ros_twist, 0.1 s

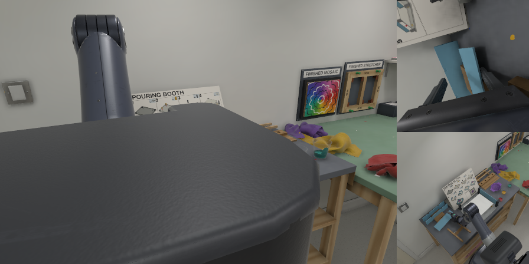R 626 18 55, 92 13 -37, -37 -5 -93, 80. Base. Camera -237 -17 443, 89 -31 -34, -34 -94 -4

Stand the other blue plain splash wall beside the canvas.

twist: {linear: {x: 0.003, y: -0.001, z: -0.004}, angular: {x: 0.00, y: 0.00, z: 0.00}}
gripper: {position: 0.041}
cmd_vel: {linear: {x: 0.000, y: 0.000}, angular: {z: 0.00}}
